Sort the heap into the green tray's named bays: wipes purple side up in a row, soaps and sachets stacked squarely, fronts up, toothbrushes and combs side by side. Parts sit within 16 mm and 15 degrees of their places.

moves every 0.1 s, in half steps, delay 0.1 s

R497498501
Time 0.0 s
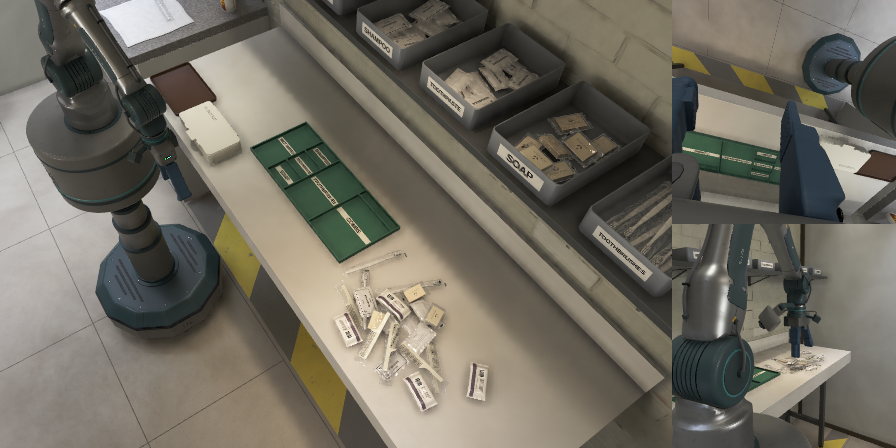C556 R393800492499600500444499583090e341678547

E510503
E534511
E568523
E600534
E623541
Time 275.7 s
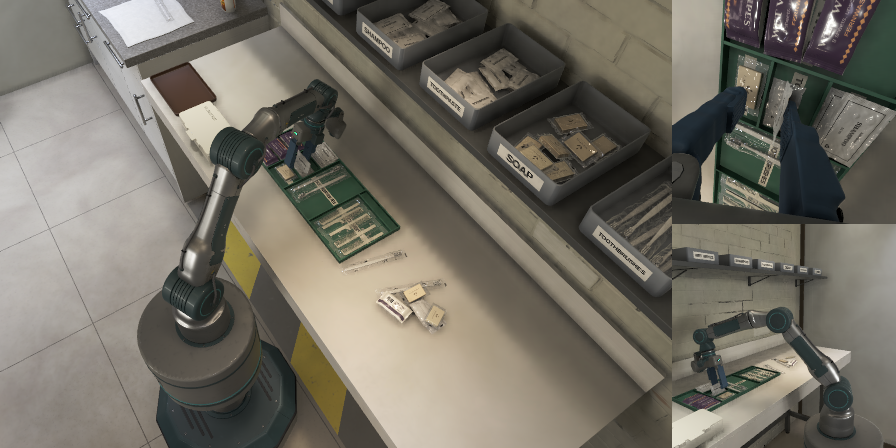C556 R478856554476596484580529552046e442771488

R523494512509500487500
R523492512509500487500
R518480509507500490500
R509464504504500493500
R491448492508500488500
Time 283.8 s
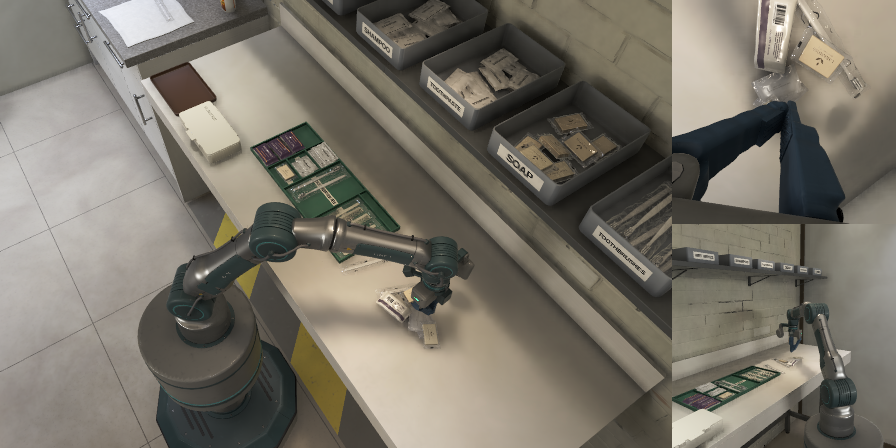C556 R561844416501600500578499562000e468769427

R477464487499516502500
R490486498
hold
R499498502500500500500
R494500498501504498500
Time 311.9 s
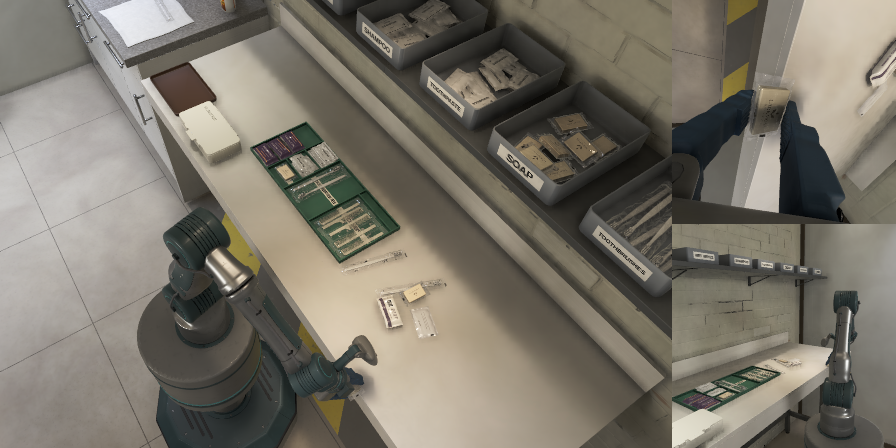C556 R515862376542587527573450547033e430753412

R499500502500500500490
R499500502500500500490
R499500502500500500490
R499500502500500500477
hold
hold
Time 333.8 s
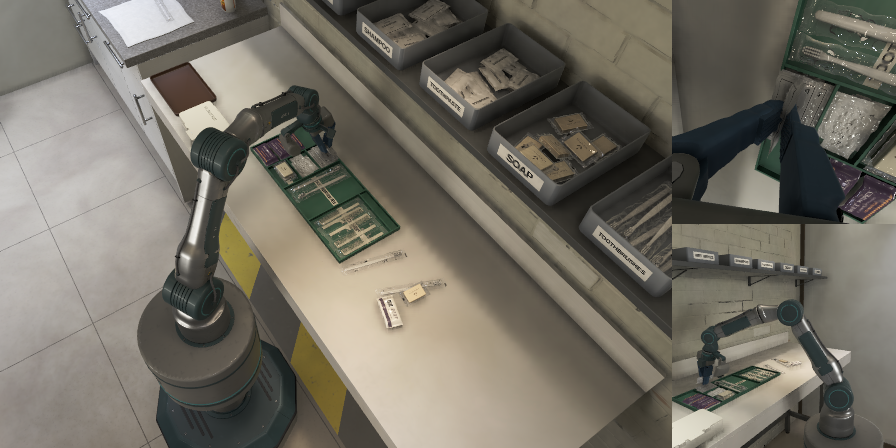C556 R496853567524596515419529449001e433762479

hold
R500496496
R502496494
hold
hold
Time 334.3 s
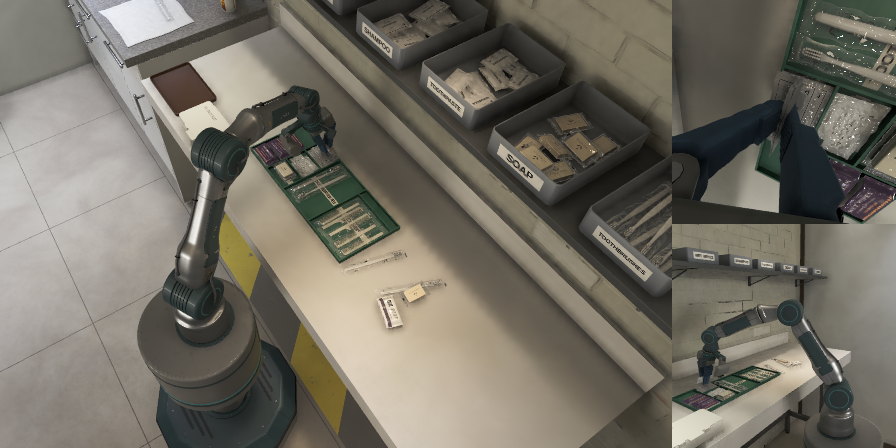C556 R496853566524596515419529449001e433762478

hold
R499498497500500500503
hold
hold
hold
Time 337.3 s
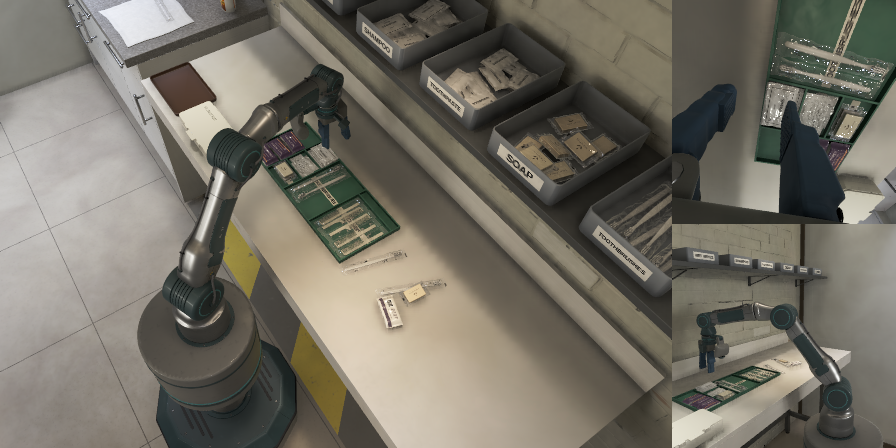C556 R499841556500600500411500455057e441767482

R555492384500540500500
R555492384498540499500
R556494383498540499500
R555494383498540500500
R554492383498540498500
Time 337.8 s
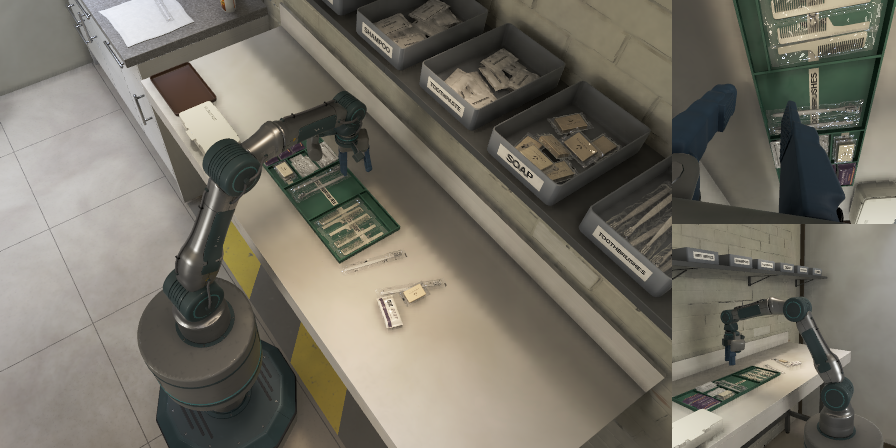C556 R513839527500600500401500489057e441760466

R555492384498540498500
R556494384500540500500
R556494384500540500500
R556494383498540500500
R554492384498540498500
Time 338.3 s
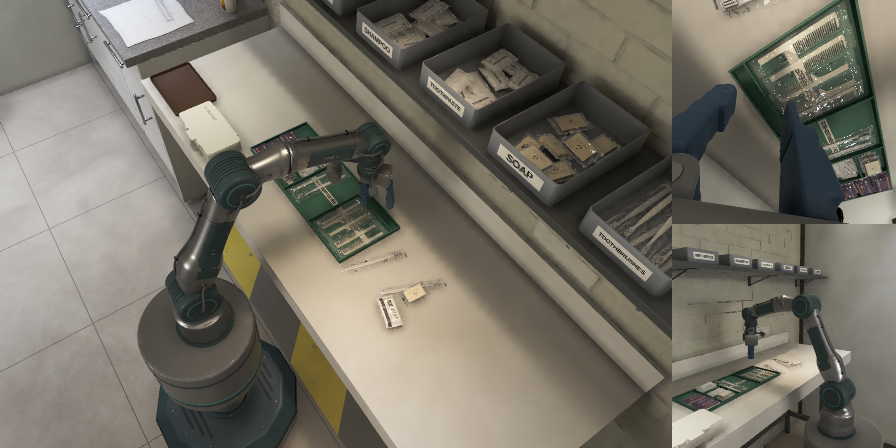C556 R527838496500600501403499526057e443757454

R555494385498540499500
R555492385497540499500
R554494384497540499500
R554494385499540498500
R554494385499540498500
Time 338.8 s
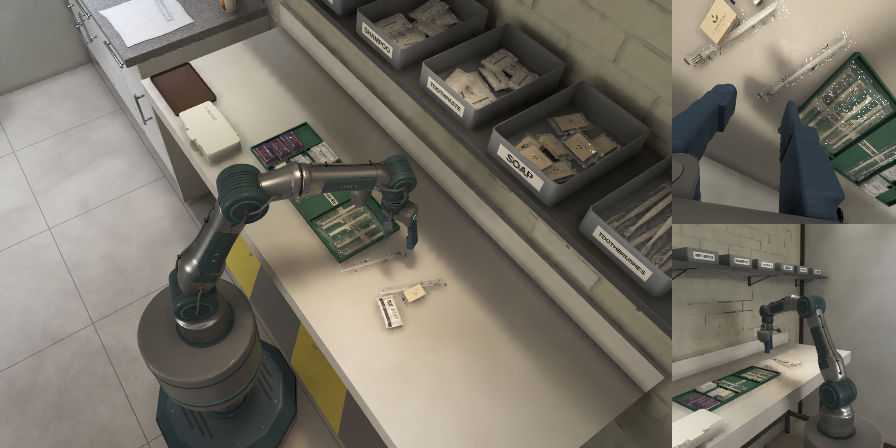C556 R542837466500600500419500559057e449758445

R554492387497540500500
R554492387497540500500
R553494390499538499500
R541494407498532499500
R530494431498524499500
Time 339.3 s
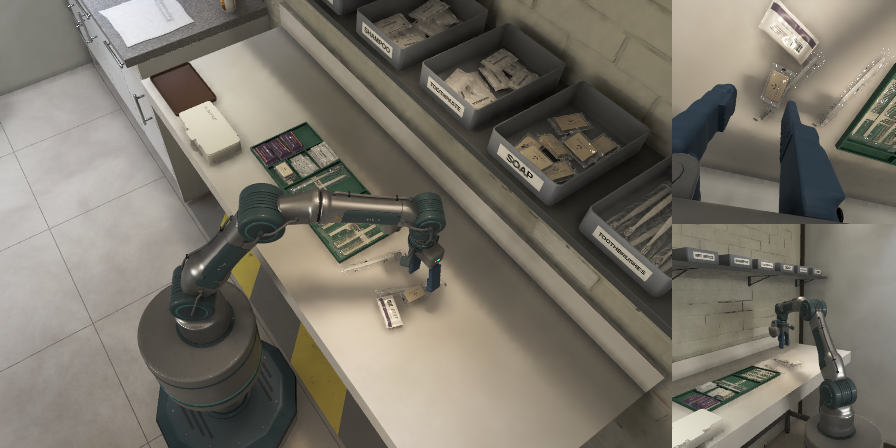C556 R556836437500600501445499583057e460763436

R515496465498514499500
R504498489
hold
R497496501
R496500503502500501497
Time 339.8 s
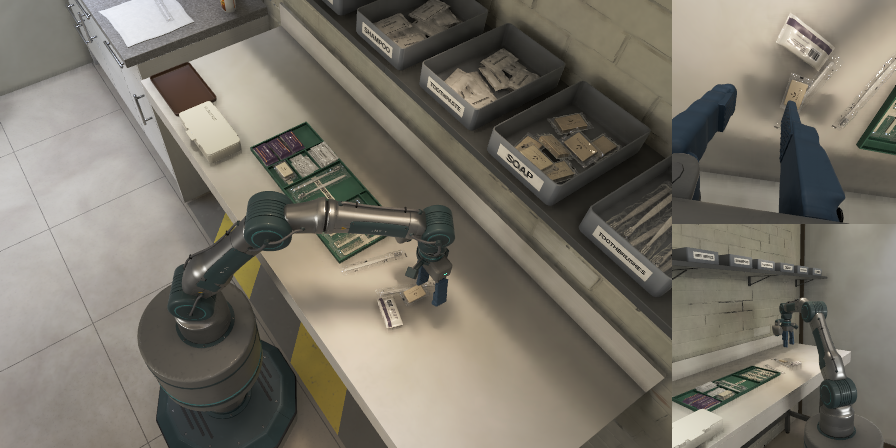C556 R560836430500600500452500588057e464766433

R489520519511500506500
R479544539519502511500
R473562549525502512500
R473564549526502512500
R478558536519502510500
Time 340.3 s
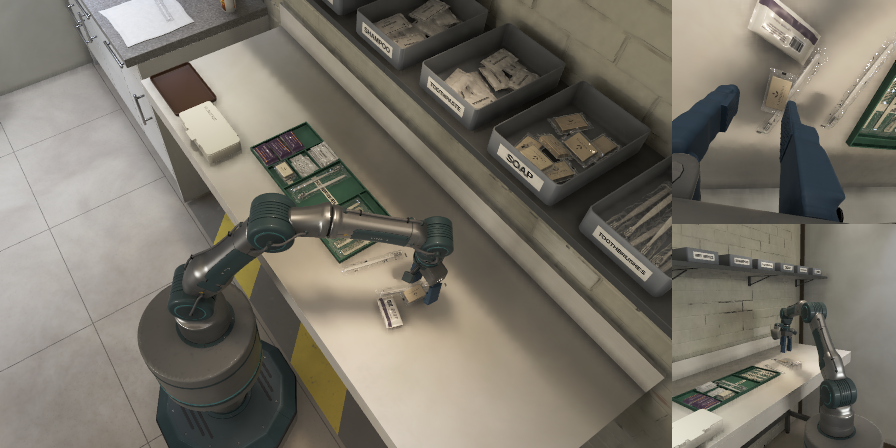C556 R556846438493599514454484587054e466767432

R489550521511502506500
R494546508
R496540503
R497522501
R498506499
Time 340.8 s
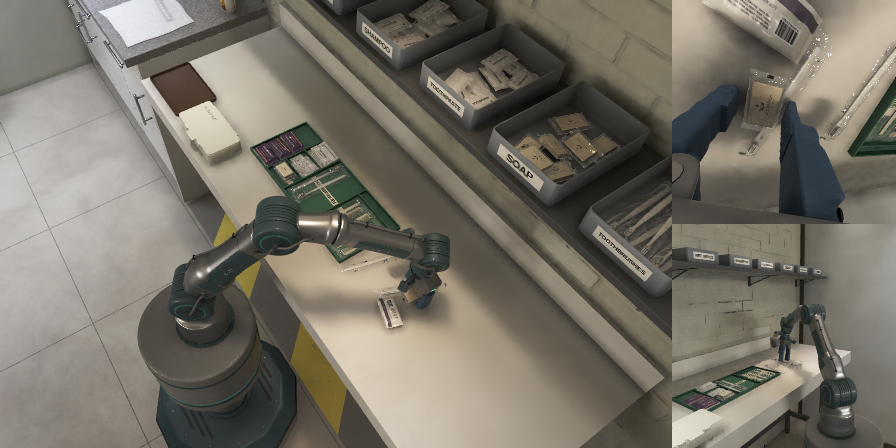C556 R554859442489597520455477586054e469769432

hold
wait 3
R496496503
R495496504
hold
hold
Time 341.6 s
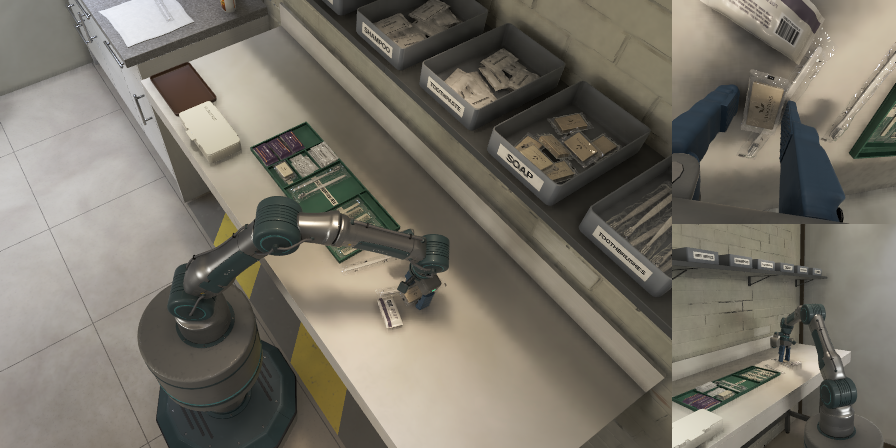C556 R554859442489597520455477586054e469769432

R497498501
hold
R498498499502500501492
R499498497505498503500
R503498490
R509500480
R512502470496502498500
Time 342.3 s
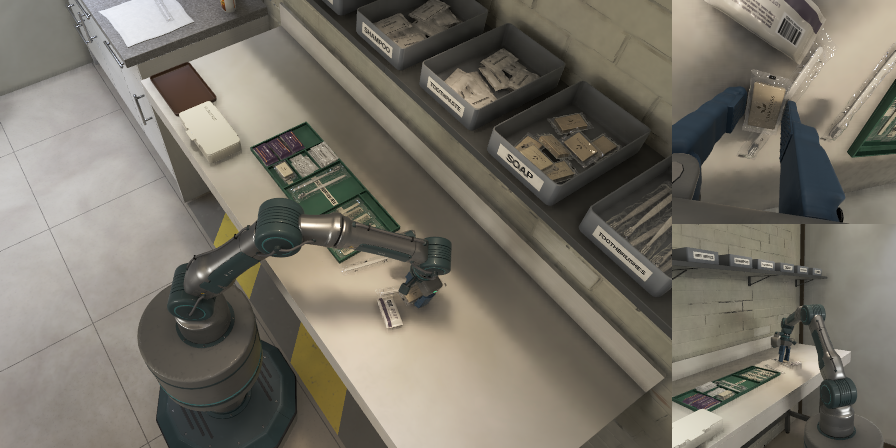C556 R554859441488597523455474585046e470771431

R513502466495500497500
R512504473491500495500
R507506483488500493500
R503508490484500492500
R501510494483500489500
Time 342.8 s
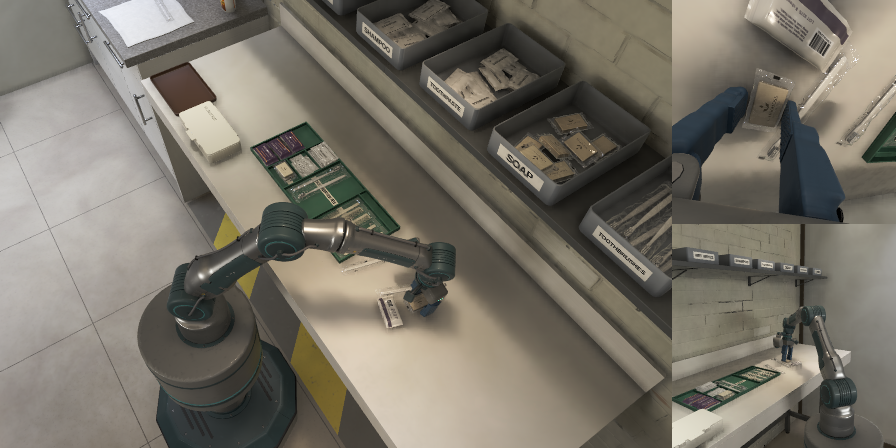C556 R557860435491598517455481587045e471772430

R507508483487506491500
R517504464493514496500
R525502452498528499500
R525500452500546500500
R520500456500558500500
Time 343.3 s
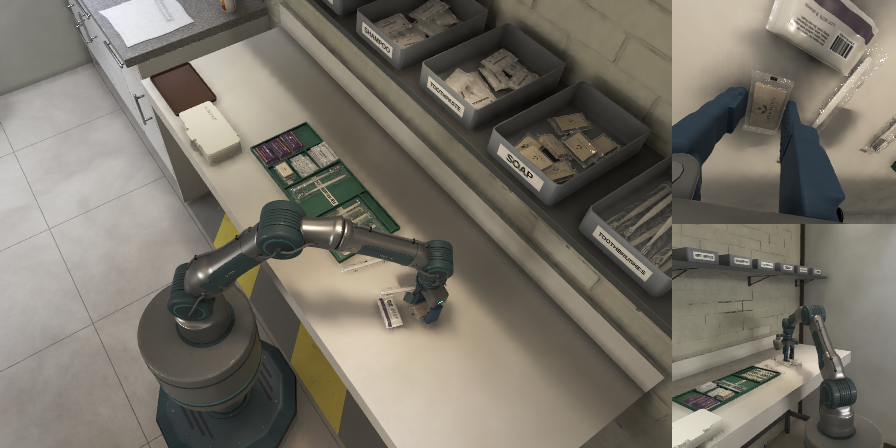C556 R561862428497600508463492592045e471772429

R517500459500562500500
R510500457500562500500
R507500456502562500500
R503500458502562500500
R499500462502562500500
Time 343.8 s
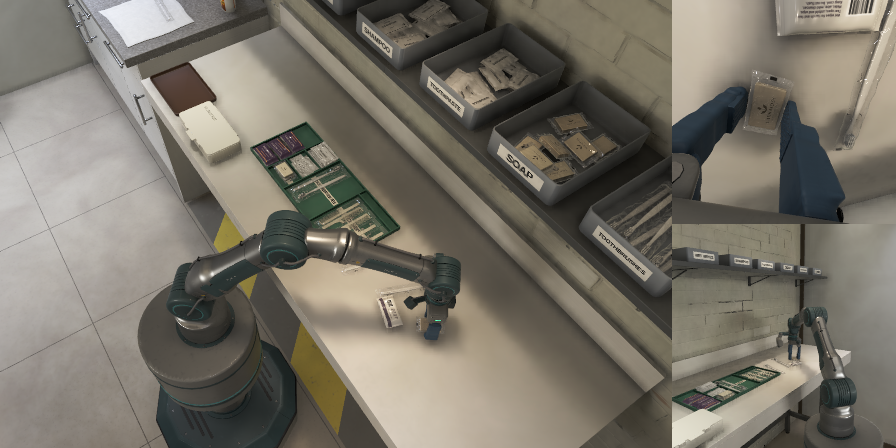C556 R566862417501600508515492599045e473774425

R495500464500562500500
R492500469501562502500
R489500470503562501500
R485500469502562499500
R469500466500554500500
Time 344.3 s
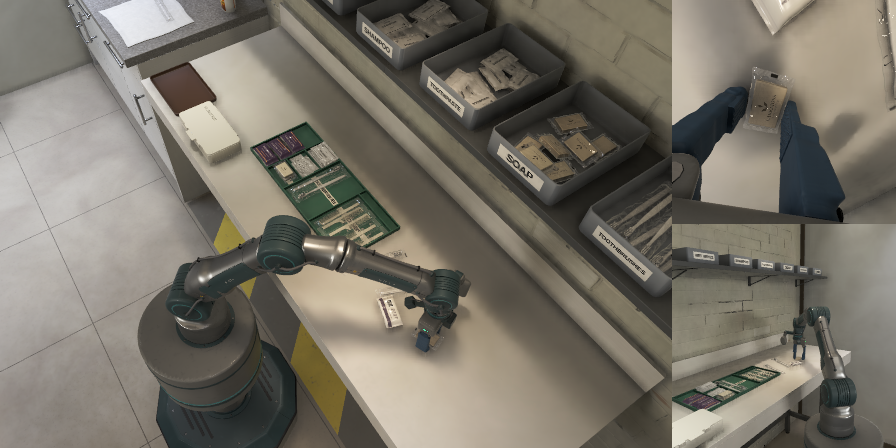C556 R567862407505600506564492577045e472773421

R447502457500538500500
R428500449500522500500
R417502448500510500500
R415502448
R414502448
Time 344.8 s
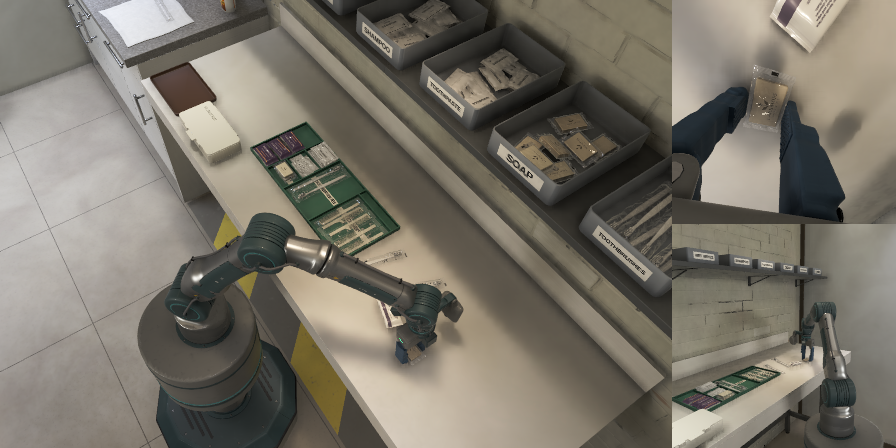C556 R554862396507600504583492554044e462766418

R413502446
R415502447
R422502451
R428502456
R449502469
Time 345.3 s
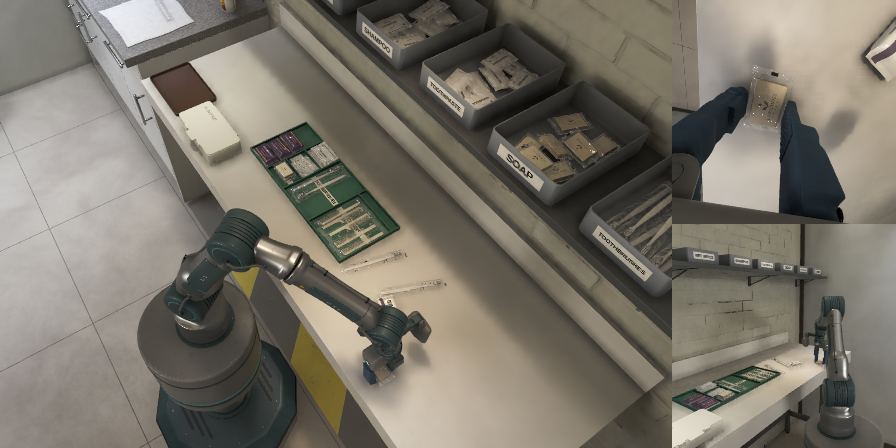C556 R533862383507600504584492554045e448759415

R472502484
hold
hold
hold
R489500495
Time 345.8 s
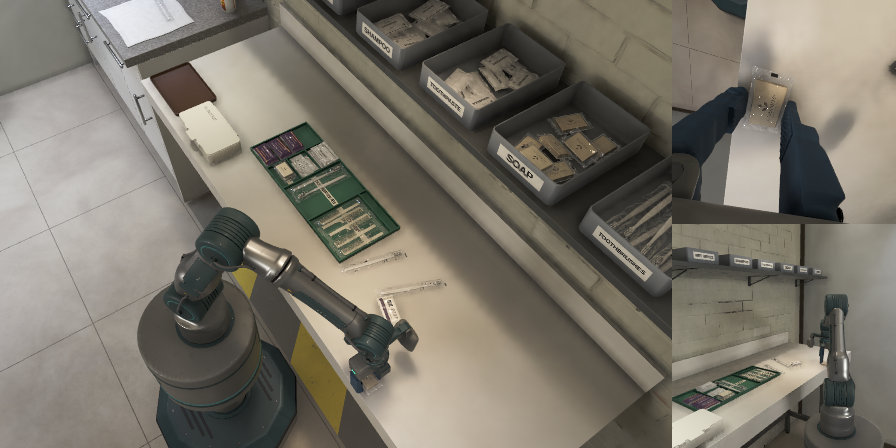C556 R526862379506600504584493554045e444757415

R479500489
R474500485
R475500486502500497500
R484500492510500485500
R492500497516498472500
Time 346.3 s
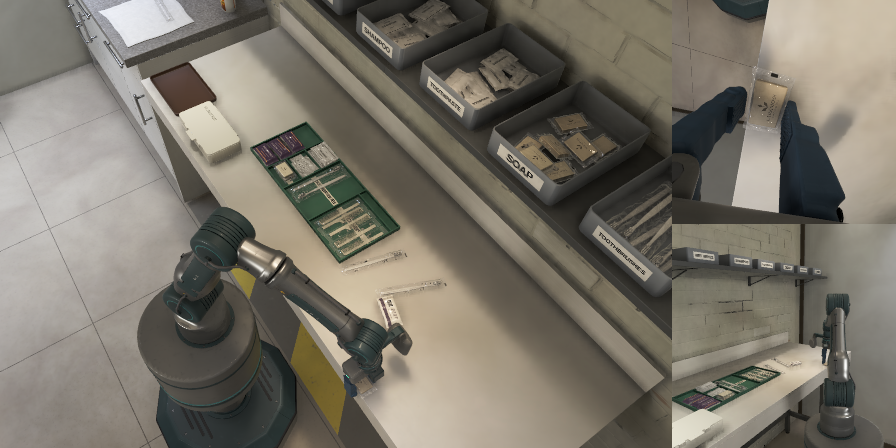C556 R522862376507600505584491554046e442756414

R496500499520500465500
R496500499521500464500
R498500499522500466500
R498500499520498470500
R498500499510500480500
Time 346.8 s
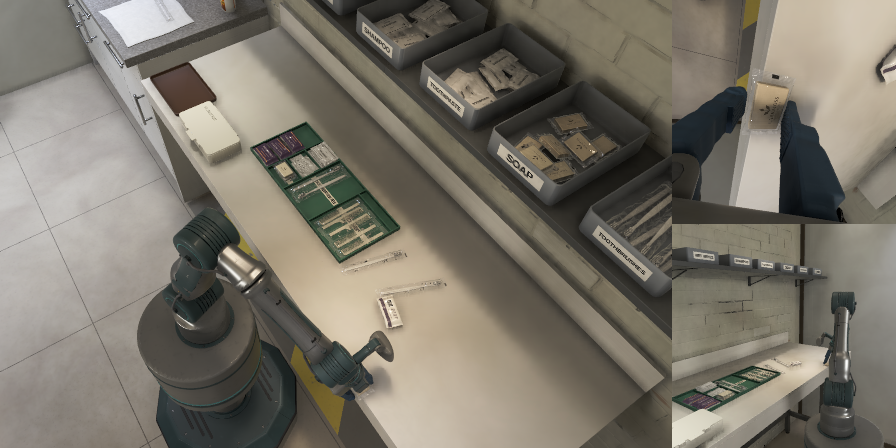C556 R521862376535591522577459549046e434754412

R498500499503500492487
hold
hold
hold
hold
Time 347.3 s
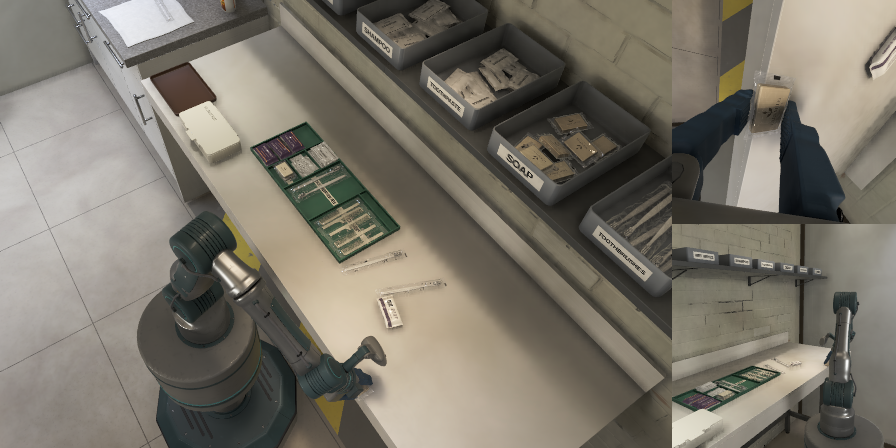C556 R521862375543586528572449547034e433754410

R495500497
R485500493
R479500489
R479500489
R485500493
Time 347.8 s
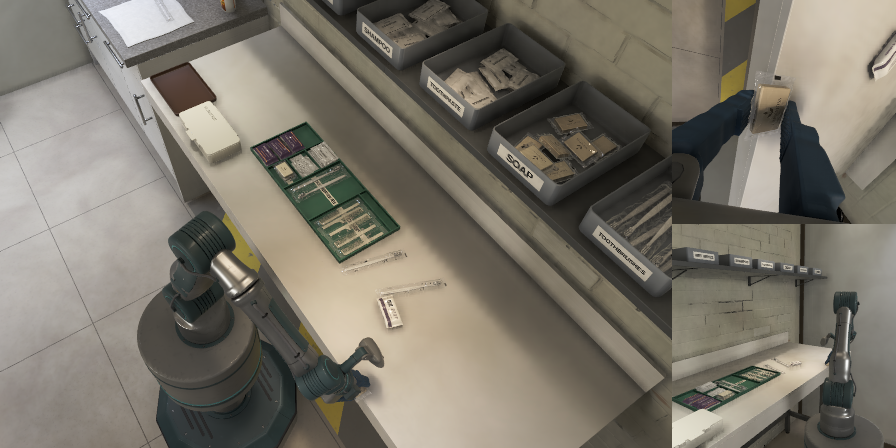C556 R519862374542587527573450547033e432754410

R492500497500500500490
R497500501500500500490
R497500501500500500468
hold
hold
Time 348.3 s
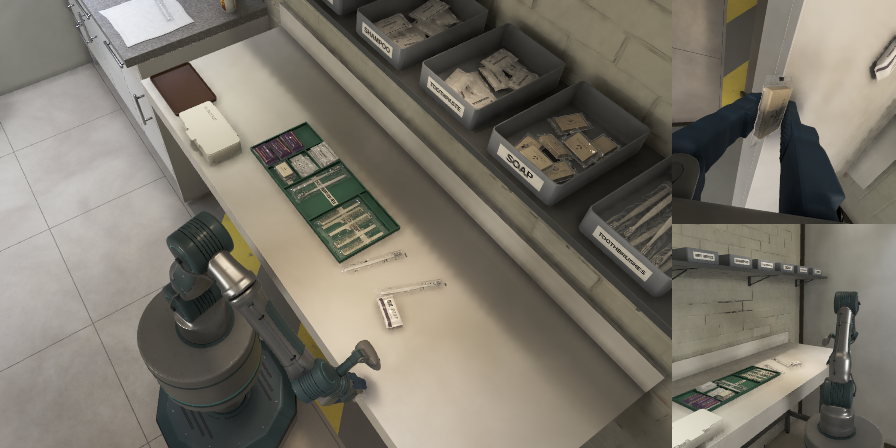C556 R517862373542586527573450547023e431754410

hold
hold
hold
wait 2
R505468508492500509500
R511436519485500519500
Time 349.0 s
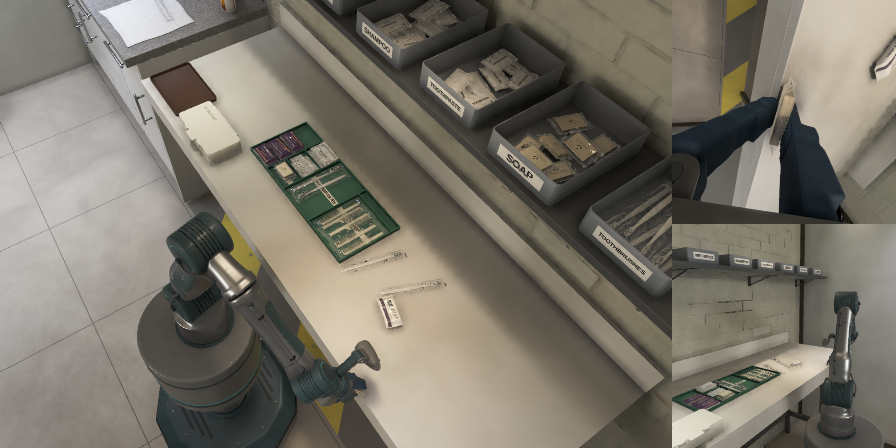C556 R517862373542586528573450546009e431754410

R518414550483498522500
R514422578486498522500
R498448602493500515500
R478474614498500506500
R463492619
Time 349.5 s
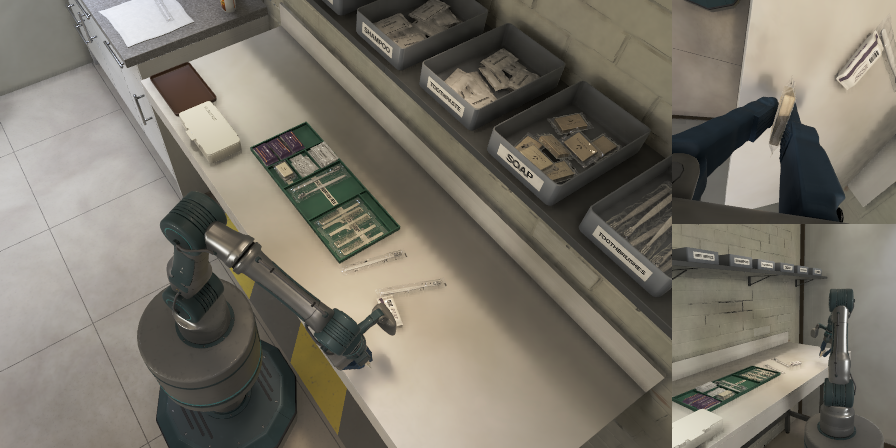C556 R520846387526595516580469552009e426750422

R458496620
R459498621
R459500621
R459500621
R458498620504500498500
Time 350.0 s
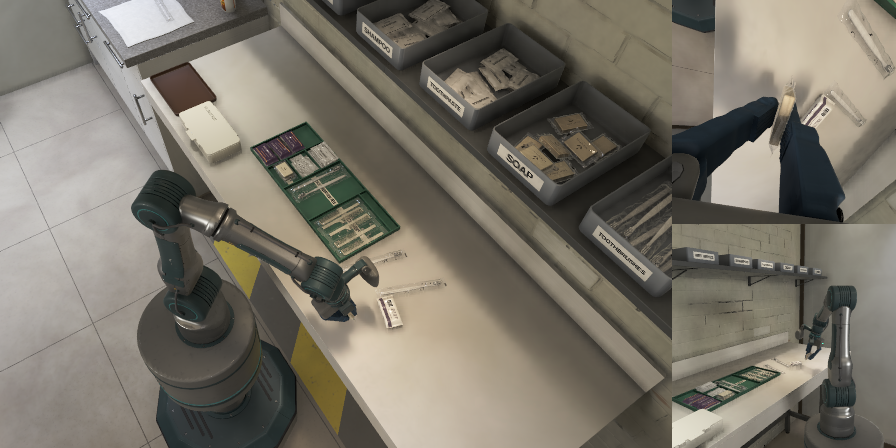C556 R511845418526595516580469552009e409748433

R458498620
R458500620
R460500622
R460500622504498500500
R458498621
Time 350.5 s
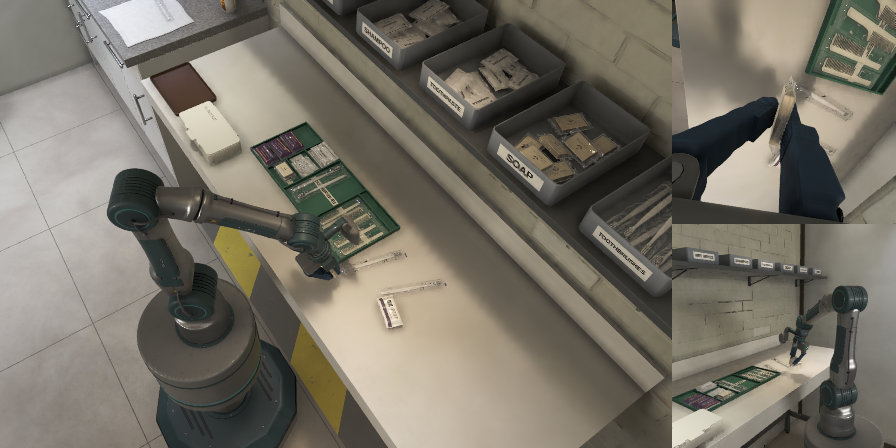C556 R501845449528595515580468552009e395748433

R457498622
R457498622
R459500621504500500500
R459500621
R458500621
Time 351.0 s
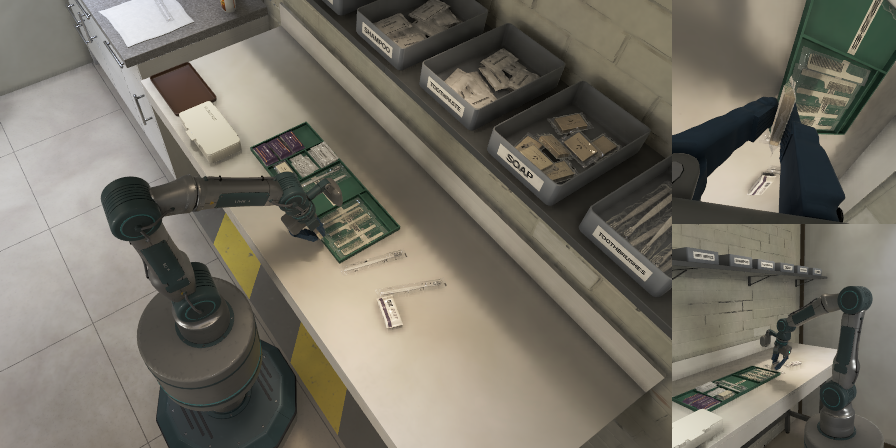C556 R491845480528595516579468552009e395748428

R458500621504498500500
R458500621
R458500621
R458500620
R460500622
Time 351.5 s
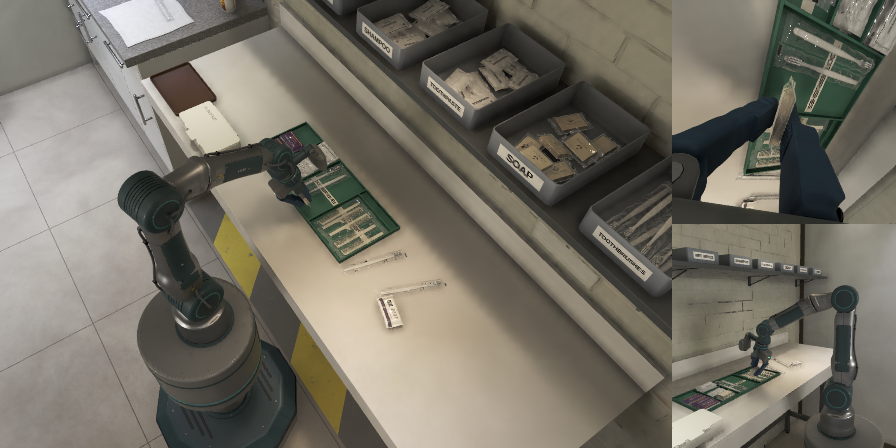C556 R481845511529594517579466551009e405748433

R461500620
R461500615
R462502607
R471514581
R482528550
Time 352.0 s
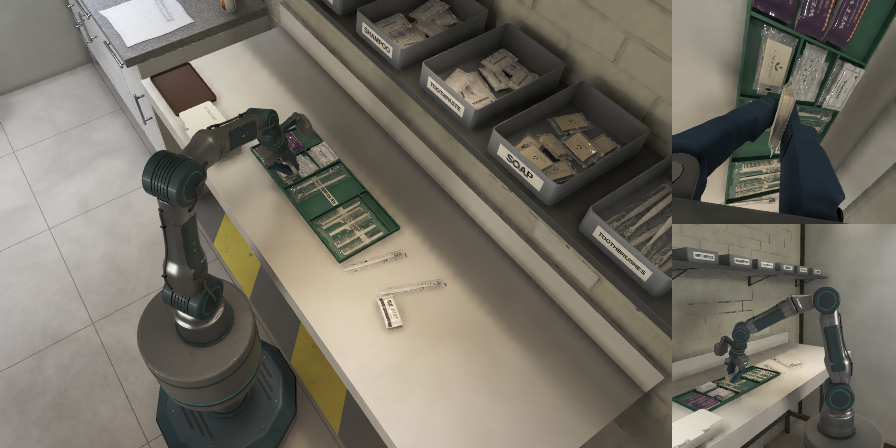C556 R471846542529594517579466551009e414749451

R493538522504500500500
R497540505
R498526499
R499508497
hold
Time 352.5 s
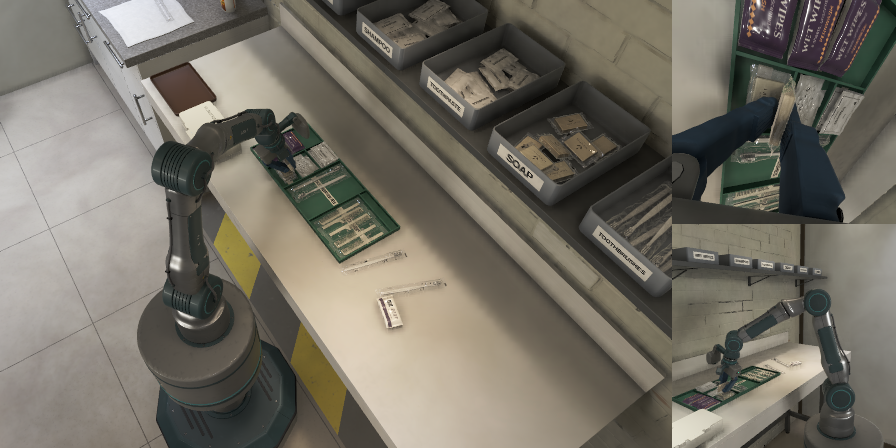C556 R468855549529594519579466551009e416751458

hold
hold
R501498498
R502498497
hold
hold
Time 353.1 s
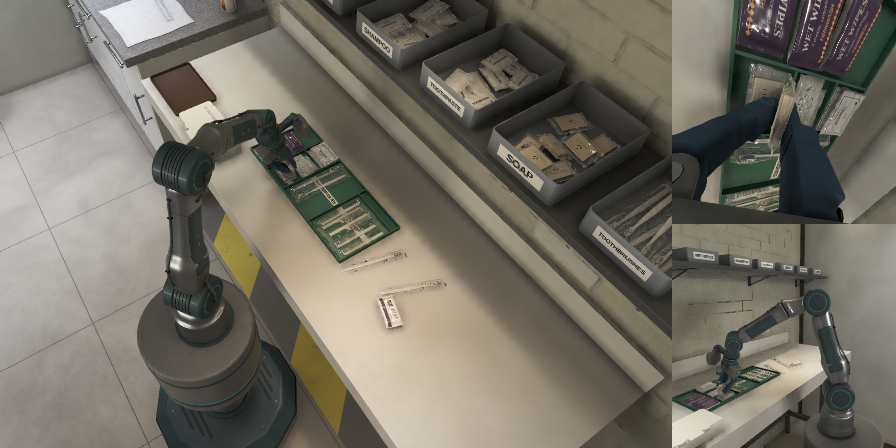C556 R469855549529594519579466551009e416751458

hold
R499498497500500500510
R499498497500500500508
hold
hold
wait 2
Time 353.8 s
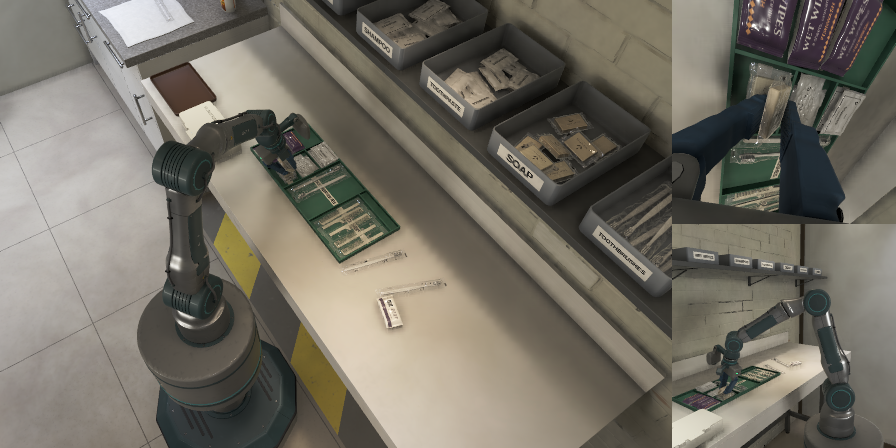C556 R469855549529594518579466551017e416751458

R499498497496500507500
R500500496486500522500
R499502497479498532500
R499500497478498534500
R498498496483500527500
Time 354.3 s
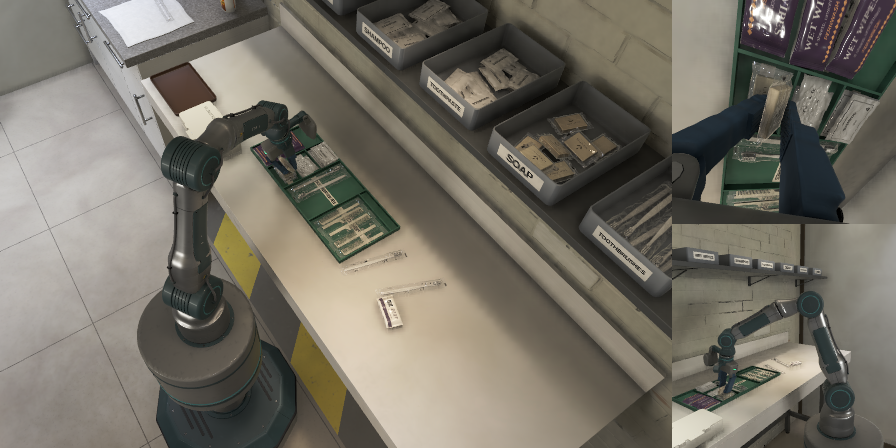C556 R469855549513599509583484554017e420753463

hold
R499498497498500503533
hold
hold
hold
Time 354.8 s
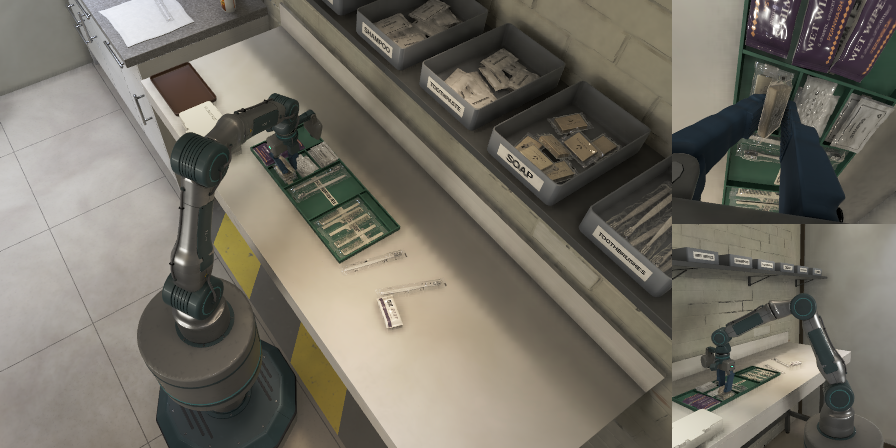C556 R469855548504600502584495554027e424755468

hold
hold
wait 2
R499488497499500502500
R499470497497500505500
R493454496496500507500
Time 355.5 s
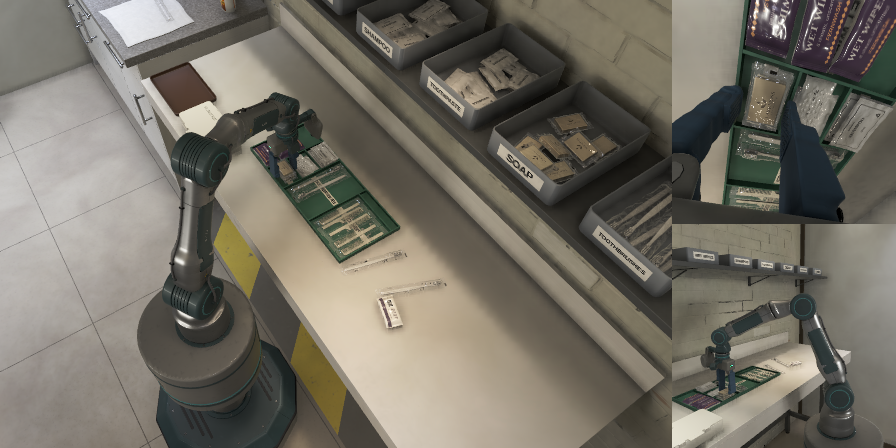C556 R469854548504600502584496554050e424755468

R480446490497500505500
R469446485498500503500
R464450482
R474466485
R487484491
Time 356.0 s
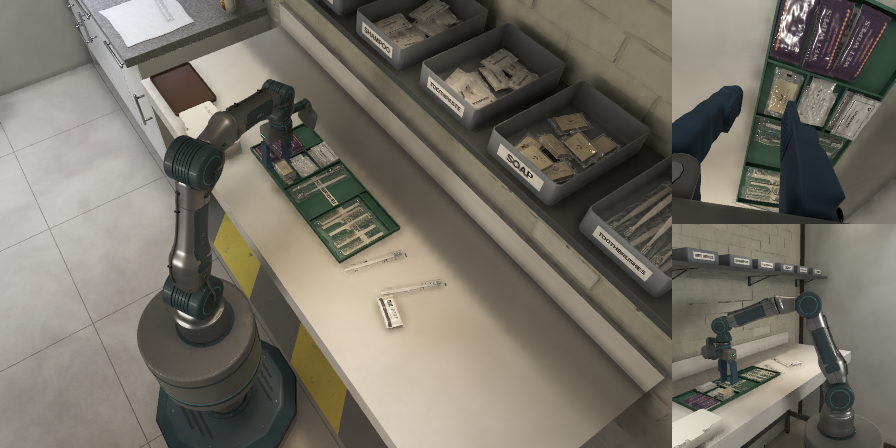C556 R463842546501600500584500554050e421753464

hold
R499498497
hold
hold
R517496470502502501500
R537494440502504501500
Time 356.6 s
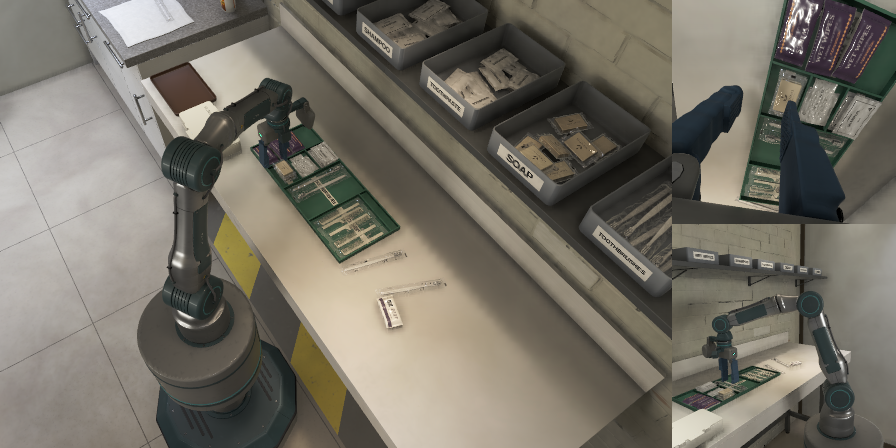C556 R462841545500600499584500554050e420753463

R555492412500506500500
R561494399500506500500
R566494393500508500500
R568494391499508497500
R567494393499506497500
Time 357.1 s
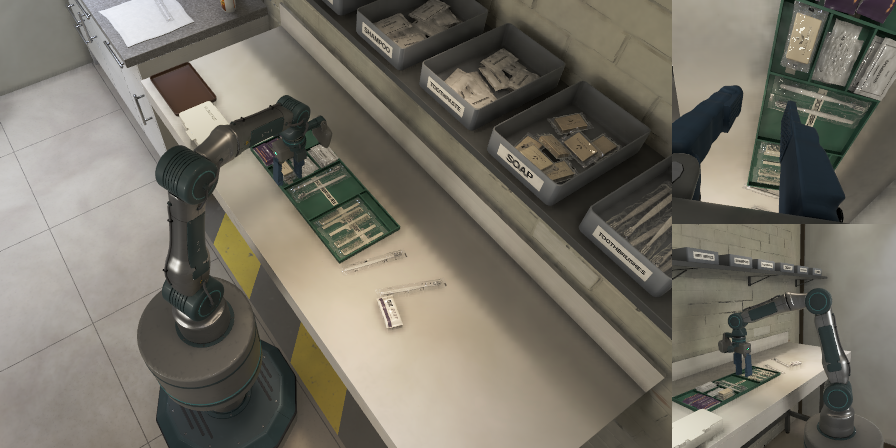C556 R476840524499600501587500550050e419750451

R567494393498506499500
R566492392498508499500
R567494393496508498500
R567494393496508498500
R567494392496508498500
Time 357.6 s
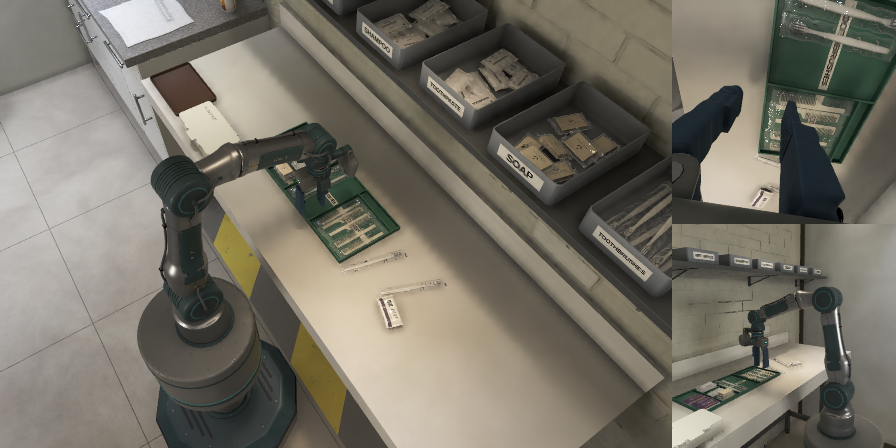C556 R493839497499600501590500544050e418749443

R567494392499508497500
R567492392499506497500
R568492392498506499500
R568494392496508498500
R567496392496508498500
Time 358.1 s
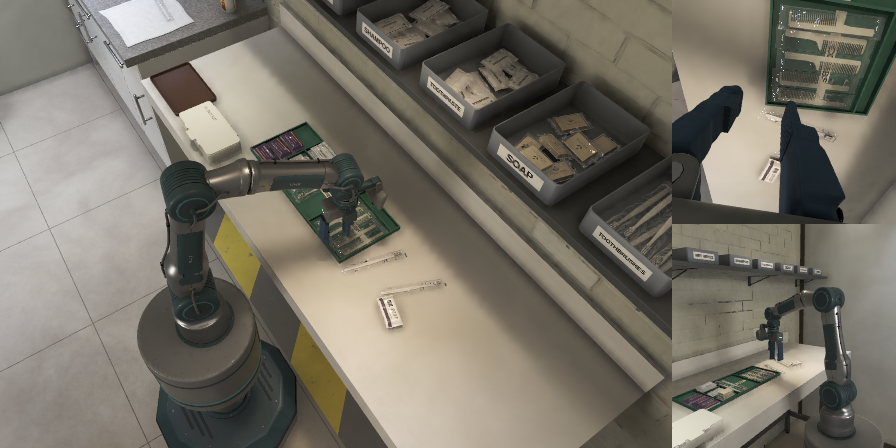C556 R510837470499600502592500538050e423749440

R566494393496508499500
R567494393498506499500
R567492395498506499500
R565492394499508497500
R563494397497508497500
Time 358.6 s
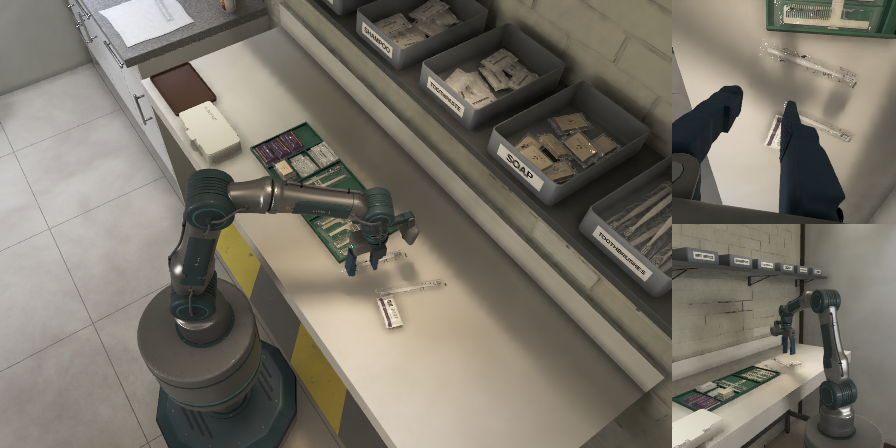C556 R528836442499600501595500532050e435752436

R551496414496506499500
R539496437498504499500
R521496465
hold
hold
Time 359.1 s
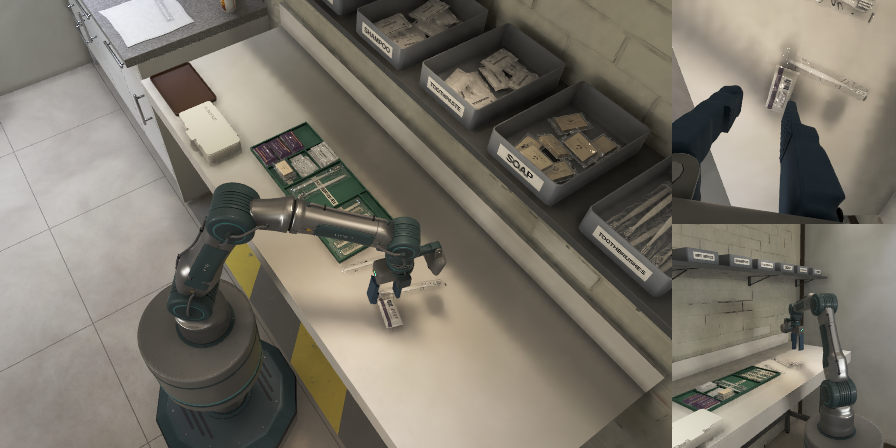C556 R540836423499600501596500528050e446756430

hold
hold
hold
R497496503
hold
hold
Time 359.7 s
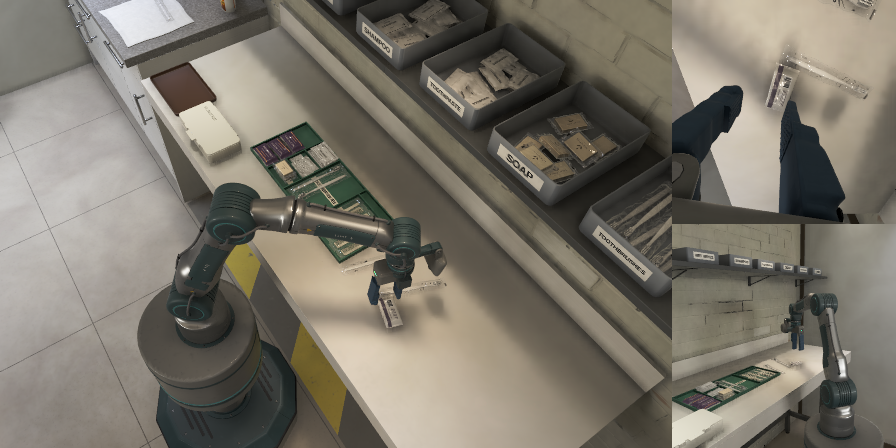C556 R540836423500600501596500528050e446756430

hold
R502512499479502492507
R509526498457502483500
R515538500438502476500
R518544497429502472500
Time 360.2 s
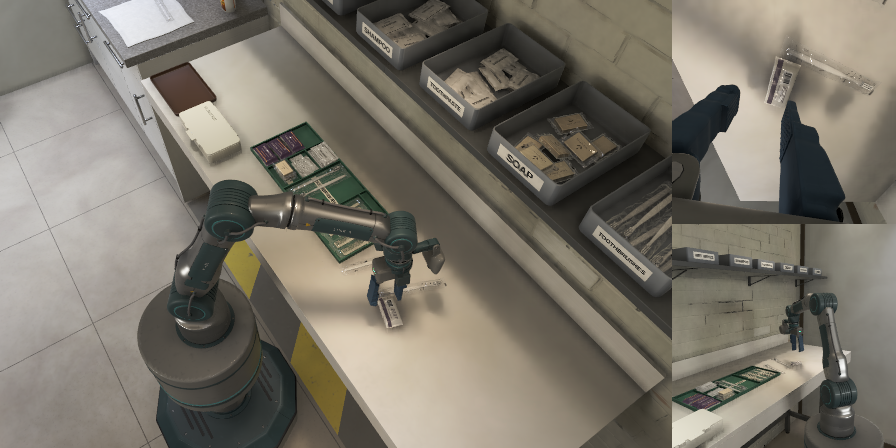C556 R541839422505599487596499527057e444755433

R519546497431500473500
R516546500440498476500
R512546501461498484500
R504548501480498491500
R496546499
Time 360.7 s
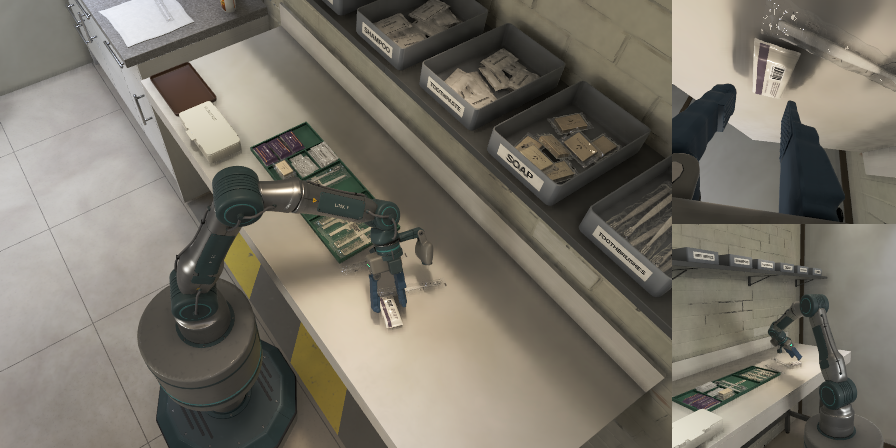C556 R546851422523576440595494529057e448757443

R492538498499500498465
R494522501
R496506501500500500500
hold
hold
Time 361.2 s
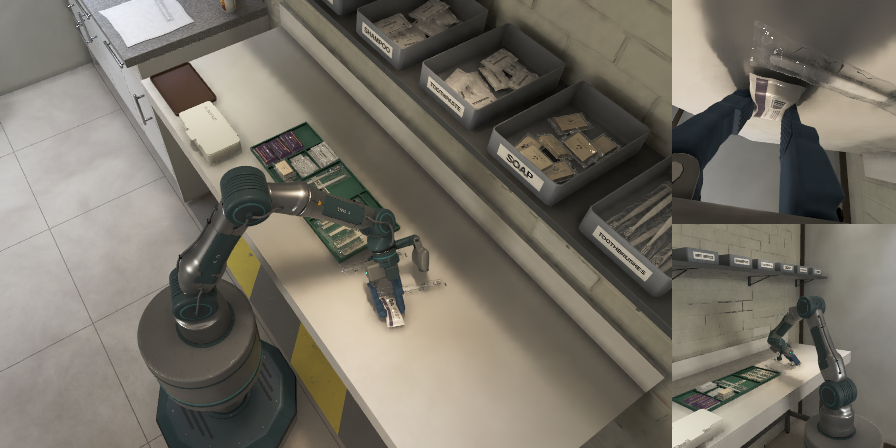C556 R545859422525574437595493530025e451759444

hold
hold
hold
R498464500511502507500
R493430502521504513500
R479410517531504516497
